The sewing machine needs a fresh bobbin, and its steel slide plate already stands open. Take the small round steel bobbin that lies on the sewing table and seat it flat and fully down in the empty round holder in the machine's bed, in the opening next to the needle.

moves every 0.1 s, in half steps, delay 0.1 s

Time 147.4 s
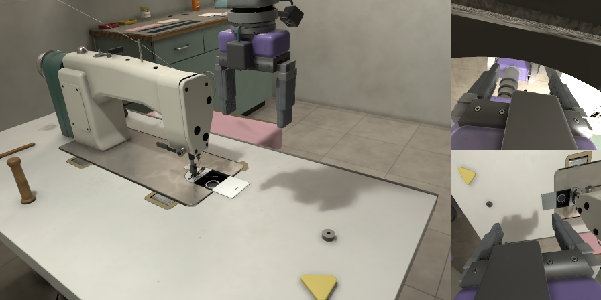C528 R509557382500600500420500560094e555450349 L544542235500600500421500561094e613458245

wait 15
Re497500491
Re493500488
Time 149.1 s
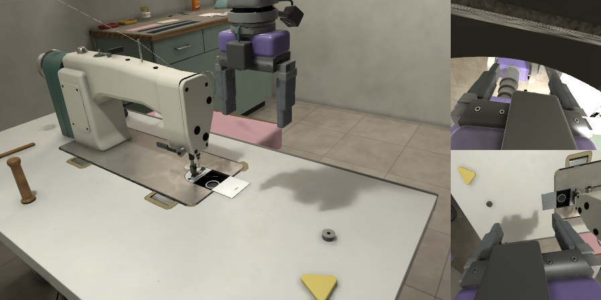C528 R509557382500600500420500560094e555450349 L544542235500600500421500561094e613458245

Re488500485
R500500500500500500460e484502477
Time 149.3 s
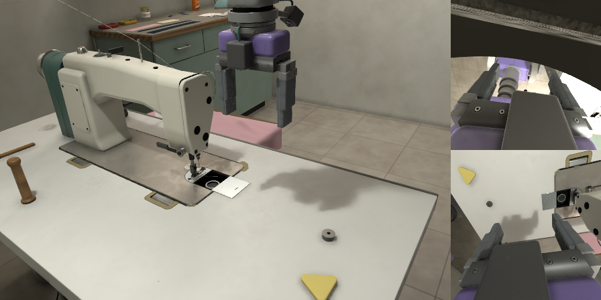C528 R509557382500600500420500560094e554449349 L544542235500600500421500561094e613457245

R510508492498500503460e505500496
R523520479493500507460e535496531
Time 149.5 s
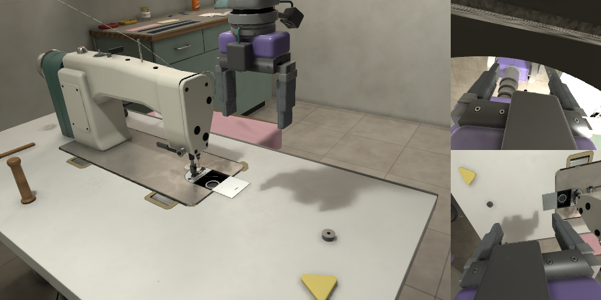C528 R509558382500600499420501560094e553450348 L544542235500600500421500561094e613458245

R543542461487500513500e556498557
R558562450481500514500e557506567
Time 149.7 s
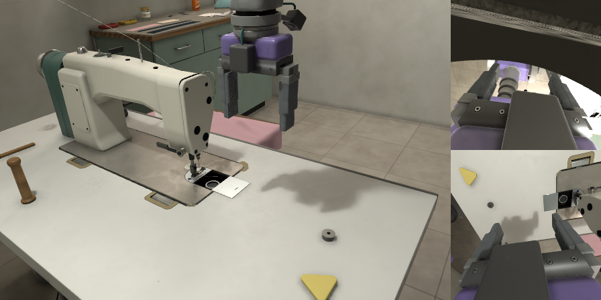C528 R510559381498600498420500560094e556449350 L543542235500600500421500561094e613458245

R559564451480500516461e552514566
R557564447480500516500
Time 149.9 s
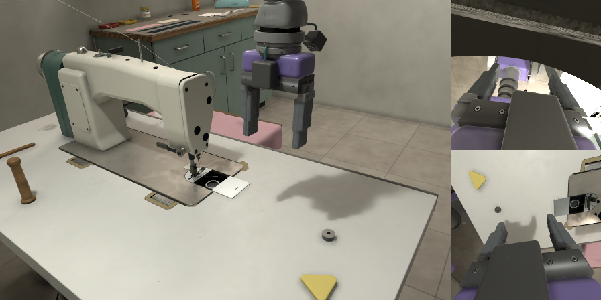C528 R517566375493599491420500561070e562450358 L544542235500600500421500561094e613458245

R558560450480500516500
R555558453481500514500
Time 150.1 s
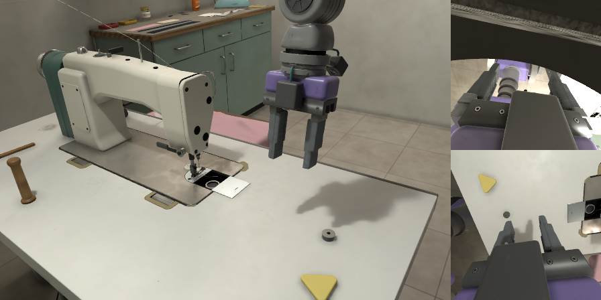C528 R523573369487598483420500561045e568452365 L544542235500600500421500561094e613458245

R546550461483500511500
R533536469487500508500
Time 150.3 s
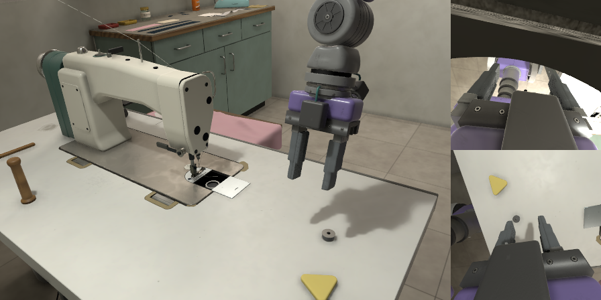C528 R529580364481595476420500561045e573457374 L544542235500600500421500561094e614458245

R519520482492500504500
hold
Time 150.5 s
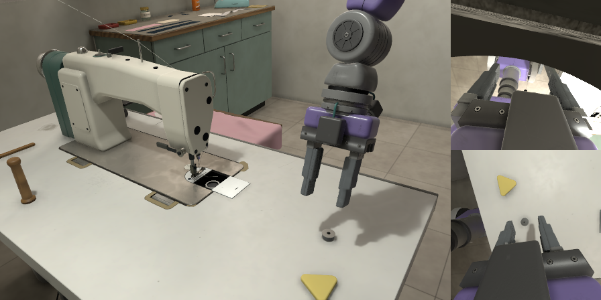C528 R533584360478593471420500561045e577461381 L544542235500600500421500561094e614458245

hold
hold
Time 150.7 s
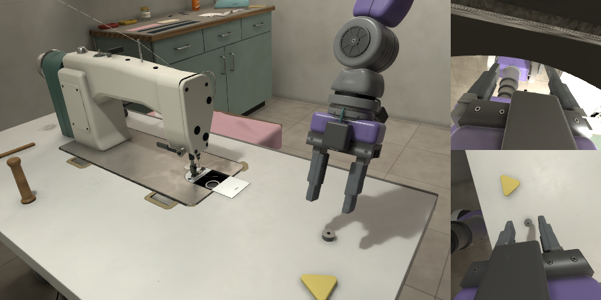C528 R534585360477593470420500561045e578463382 L544542235500600500421500561094e614458245

R498520499490500508489
R497542498480500516500
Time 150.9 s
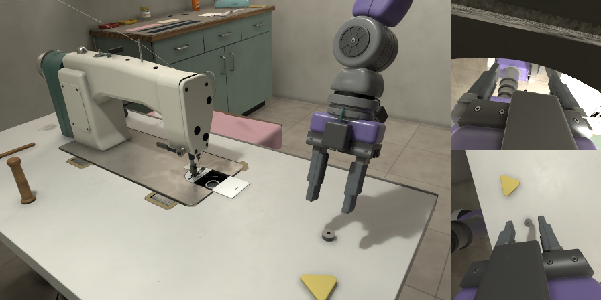C528 R534585360478593470420500561045e578462382 L544542235500600500421500561094e614458245

R498552499476500518500
R498552499479500517500
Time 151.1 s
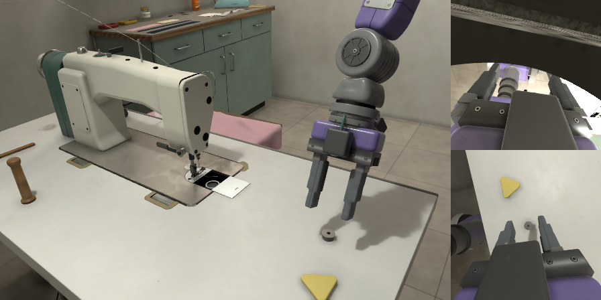C528 R534588359474590465420500561045e583471390 L544542235500600500421500561094e614458245

R499542497488500511500
R501530498
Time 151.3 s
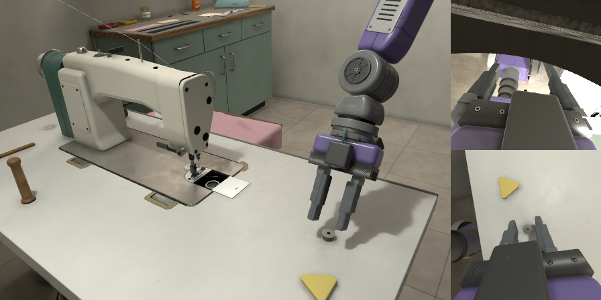C528 R533595359466583456420500560034e590482398 L544542235500600500421500561094e614458245

hold
R500504500
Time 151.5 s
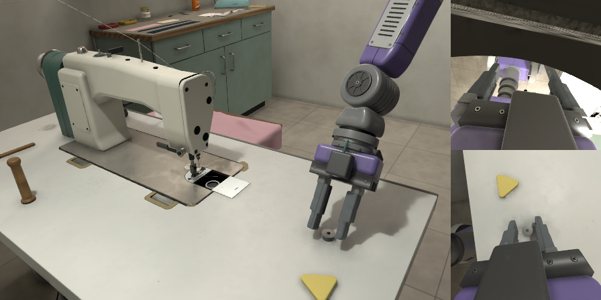C528 R534599359465582454420500560034e591487400 L544542235500600500421500561094e614458245

hold
hold
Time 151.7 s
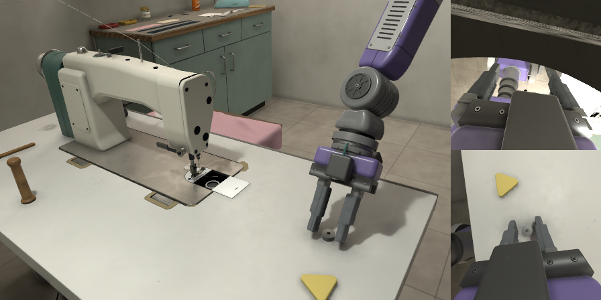C528 R533599359465582454420500560034e591488401 L544542235500600500421500561094e614458245

hold
R500500500500500500482
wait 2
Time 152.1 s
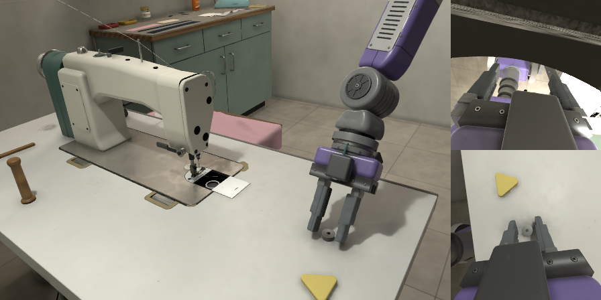C528 R534599359465582454420500560034e591487401 L544542235500600500421500561094e614458245

hold
hold
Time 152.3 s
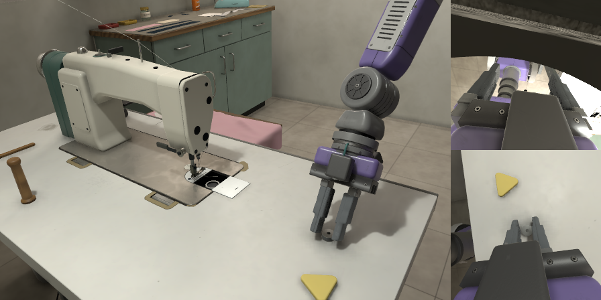C528 R534599359465582454420500560020e591487401 L544542235500600500421500561094e614458245

hold
R496490502500504500496
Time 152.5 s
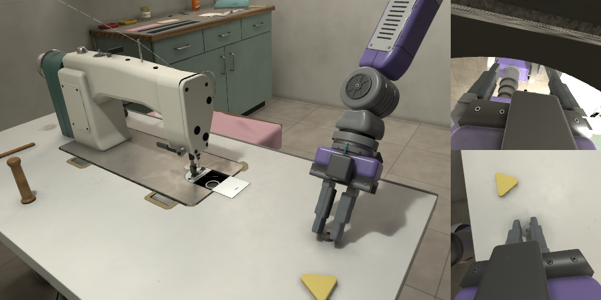C528 R534599359465582454420500560019e591487401 L544542235500600500421500561094e614458245

R492474509500510500500
R486466514500520500500
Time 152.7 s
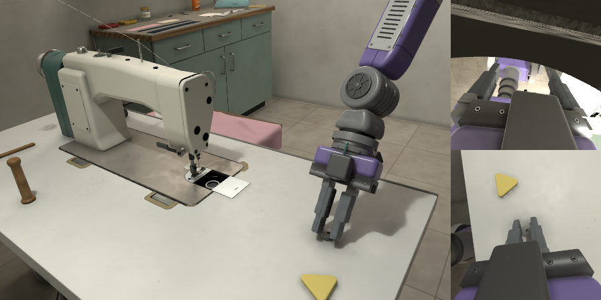C528 R534599359465582455421500561019e591487400 L544542235500600500421500561094e614458245

R481464518500530500500
R477468523500536500500
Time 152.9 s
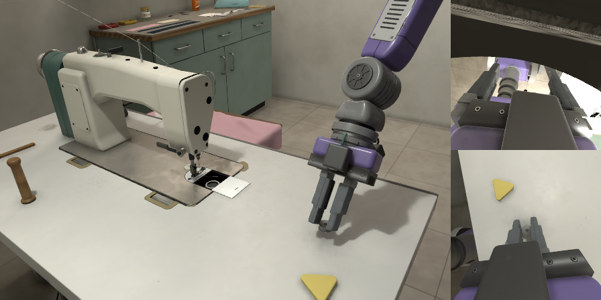C528 R532595361462582458426500567019e593483398 L544542235500600500421500561094e614458245

R474472528500536500500
R470478530499536502500
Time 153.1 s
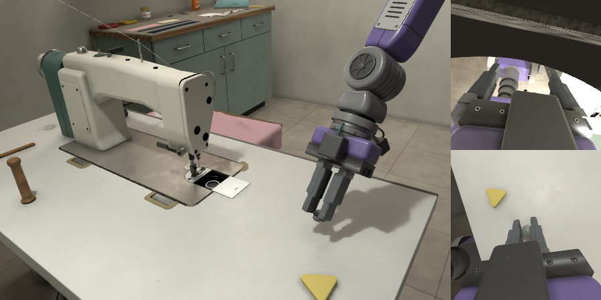C528 R529591363457582463435500576019e595480396 L544542235500600500421500561094e614458245

R468482534499538502500
R468486537500538500500
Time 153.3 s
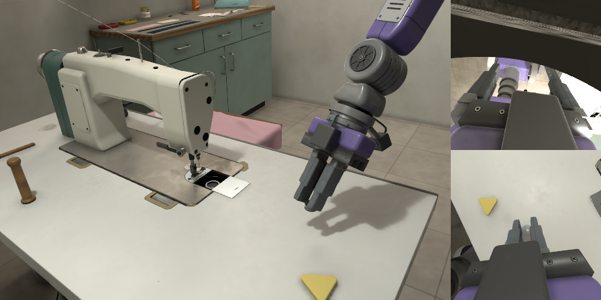C528 R526588367452582469446500584019e596478395 L544542235500600500421500561094e614458245

R468490537500538500500
R468496537500538500500
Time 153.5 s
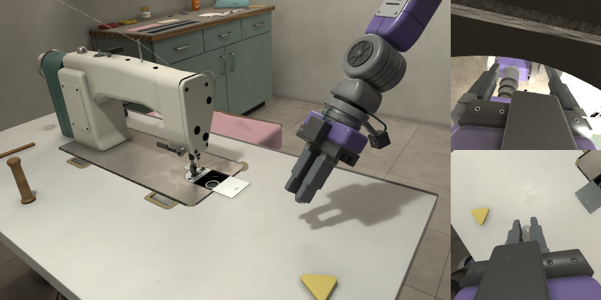C528 R523587371448582477459500591019e595477394 L544542235500600500421500561094e614458245

R468498537500538500500
R470498538502538501500
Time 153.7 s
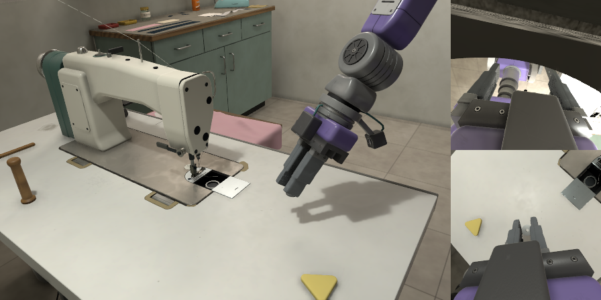C528 R519586375445582484473501596019e593477394 L544542235500600500421500561094e614458245

R470500538502536501500
R468500537500536500500
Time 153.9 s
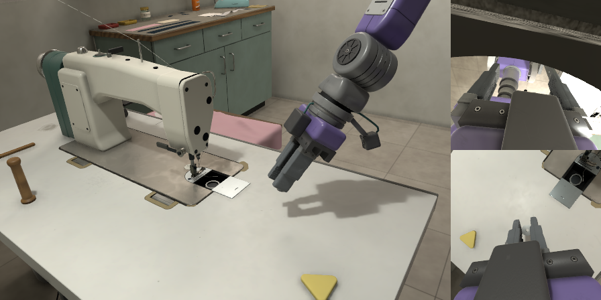C528 R517586378443582490484501599019e591477394 L544542235500600500421500561094e614458245

R468500537500538500500
R468500537500538500500
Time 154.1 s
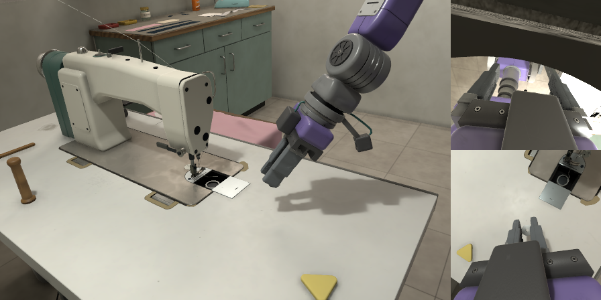C528 R512586383443582500501500600019e588477395 L544542235500600500421500561094e614458245

R469500535500538500500e464504503
R471500536501538498500e463506502
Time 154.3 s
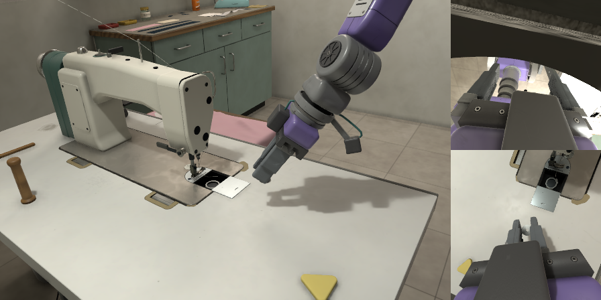C528 R509586387443582509516501599019e584477395 L544542235500600500421500561094e614458245

R469502535501536498500e458504501
R469502535500536500500e455504499
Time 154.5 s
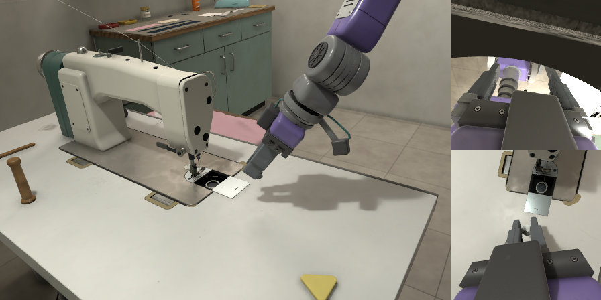C528 R506586391445582517530500595019e580478395 L544542235500600500421500561094e614458245

R471500533500538500500e456504497
R468500534500534500500e457506496
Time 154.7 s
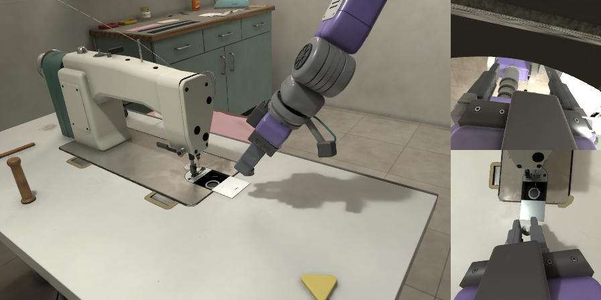C528 R503586394448582523540500592019e575478395 L544542235500600500421500561094e614458245

R462500535502524501500
R462500532502514501500
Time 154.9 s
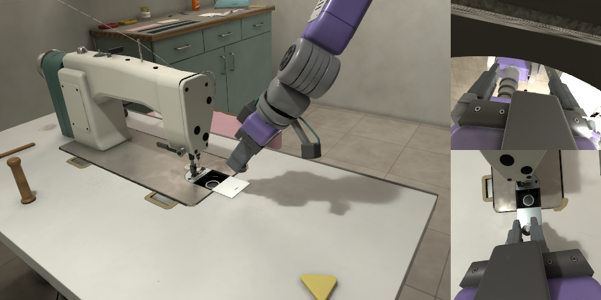C528 R500586397451582530553500585019e570479395 L544542235500600500421500561094e613458245

R468500527500506500500
R479500517
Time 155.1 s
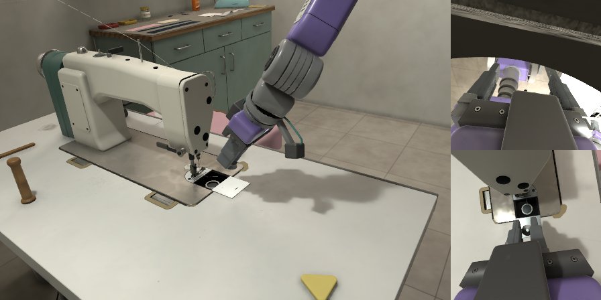C528 R494587402454582534560500580019e566480394 L544542235500600500421500561094e614458245

R492500509
hold
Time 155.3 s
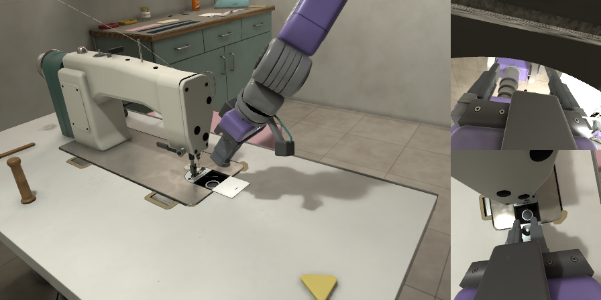C528 R492587404454582534560500580019e565480394 L544542235500600500421500561094e614458245

hold
hold
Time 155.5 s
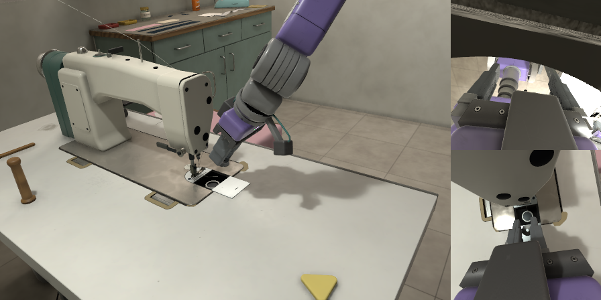C528 R492587405454582534560500580019e564480394 L544542235500600500421500561094e614458245

hold
R487514508
R475530519
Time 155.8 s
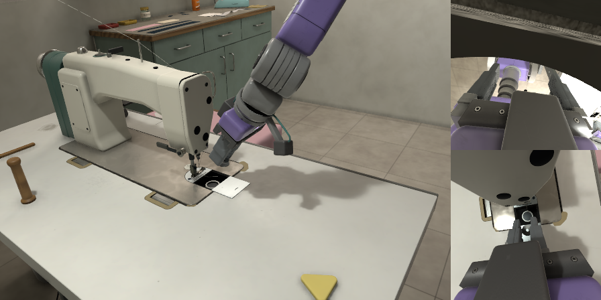C528 R491587405454582534560500580019e564480394 L544542235500600500421500561094e614458245

R470546523
R470554523
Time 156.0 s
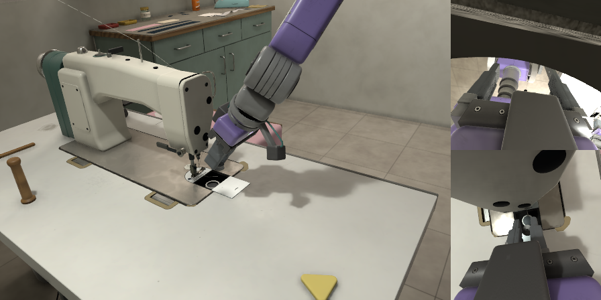C528 R488591407454582534560500580019e562484396 L544542235500600500421500561094e614458245

R480548516
R490536508
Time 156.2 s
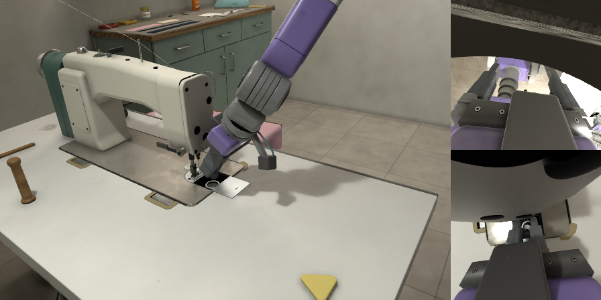C528 R486596409454582534560500580019e560490398 L544542235500600500421500561094e614458245

R498524503
R498516499
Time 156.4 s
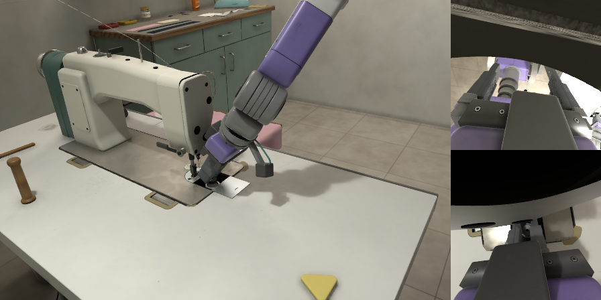C528 R484601410454582534560500580019e559495400 L544542235500600500421500561094e614458245

R496508502
R495504504
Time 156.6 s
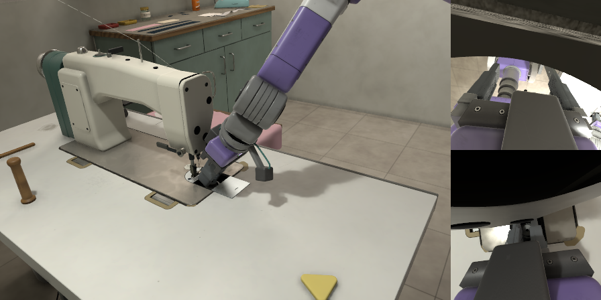C528 R484602410454582534560500580019e559497400 L544542235500600500421500561094e614458245

R496504502
R499504502
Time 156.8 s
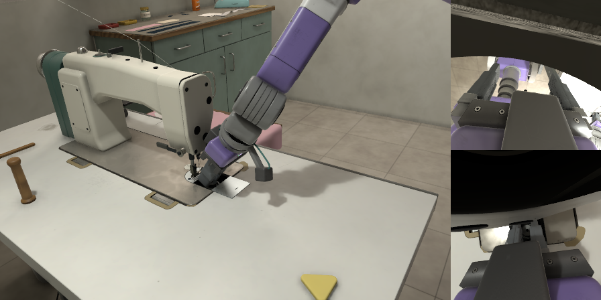C528 R484602410454582534560500580019e558497400 L544542235500600500421500561094e614458245

R500504500
hold
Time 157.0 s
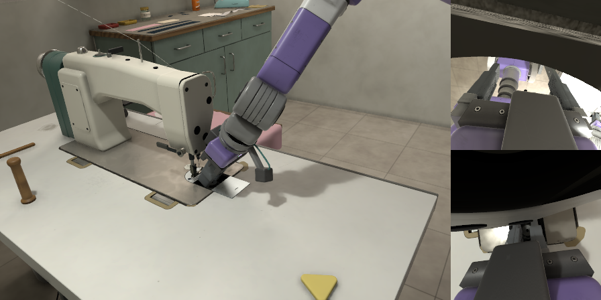C528 R484603410454582534560500580019e558497400 L544542235500600500421500561094e614458245

hold
R500504500500500500510
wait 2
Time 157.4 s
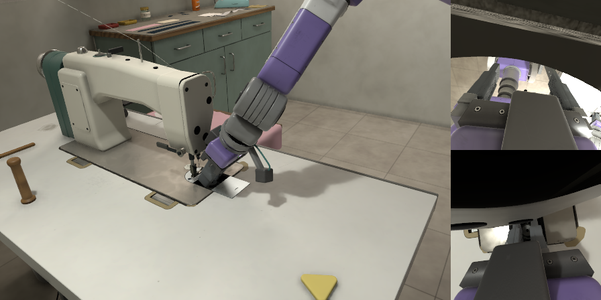C528 R484603410454582535560500580019e558498401 L544542235500600500421500561094e614458245

hold
hold
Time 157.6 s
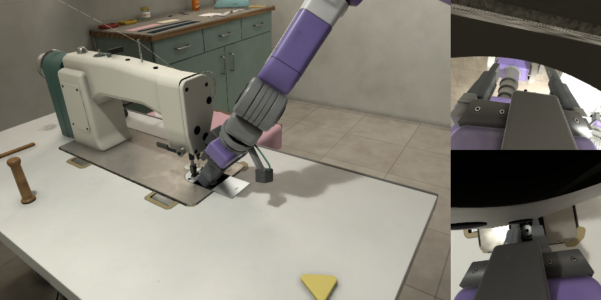C528 R484603410454582535560500580029e558498401 L544542235500600500421500561094e614458245

hold
R501494498
R505478496
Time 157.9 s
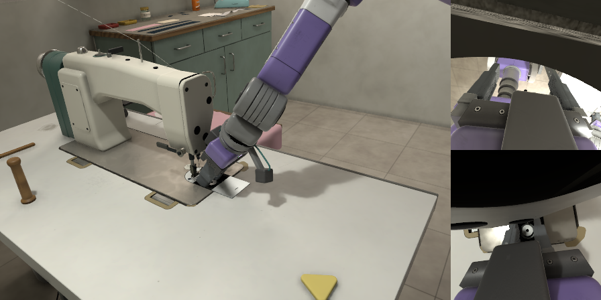C528 R484603410454582535560500580029e558498401 L544542235500600500421500561094e614458245

R515458488
R529442478498500499500
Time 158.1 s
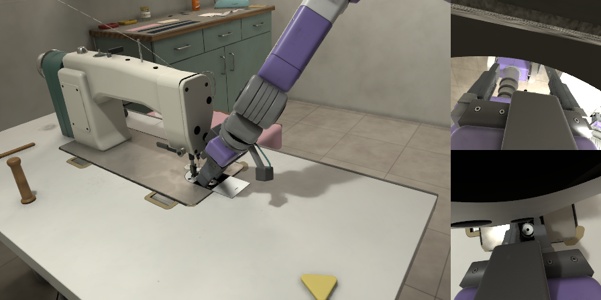C528 R484601410454582535560500580029e559495400 L544542235500600500421500561094e614458245

R540438469496500495537
R549440463494500491500e519416457
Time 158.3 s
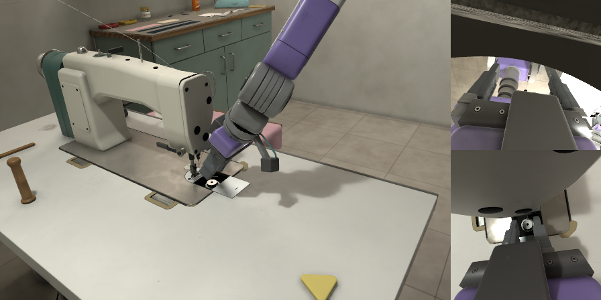C528 R488594408454582534560500580029e561488398 L544542235500600500421500561094e614458245

R548450465494500491500
R539462471494500494500
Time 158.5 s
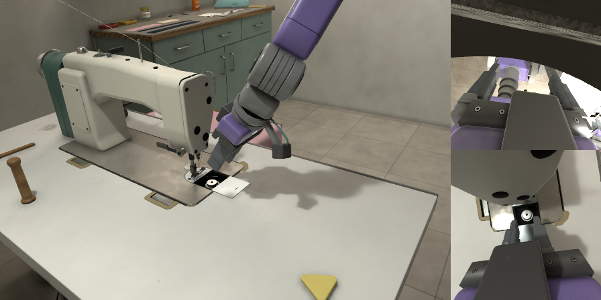C528 R493588404457584533560500580029e563479393 L544542235500600500421500561094e613458245

R525478481496500495500
R511492491
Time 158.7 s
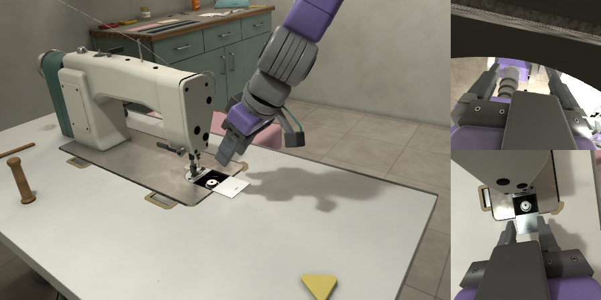C528 R497583400459586531560500580049e565472388 L544542235500600500421500561094e613458245

R501498498
hold
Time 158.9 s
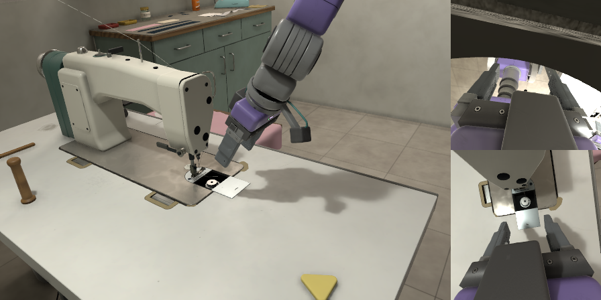C528 R499582399460586530560500580066e565470387 L544542235500600500421500561094e613458245

hold
hold
